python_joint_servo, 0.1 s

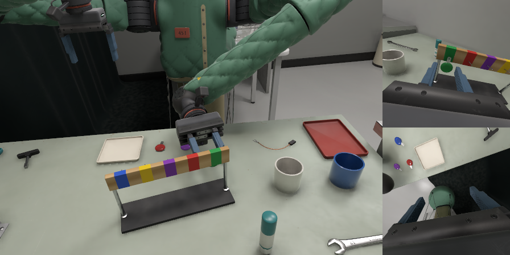R joints 113 57 -91 123 -69 98 -113, 598 -226 246, 0 0 -100, 0 -100 0, 110. L joints 112 23 -129 114 22 -94 -55, 846 99 87, 93 32 -17, 33 -94 0, 42. Torso joints 537. Camera 1278 123 475, -81 -12 -57, -8 99 -9
right.servo_j([1.974, 1.001, -1.582, 2.143, -1.208, 1.717, -1.973])
right.gripper.move(0.110)
left.servo_j([1.949, 0.401, -2.244, 1.995, 0.391, -1.633, -0.958])
left.gripper.move(0.042)
torso.move(0.537)

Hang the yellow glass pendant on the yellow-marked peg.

left.servo_j([1.948, 0.417, -2.211, 2.032, 0.428, -1.639, -0.945])
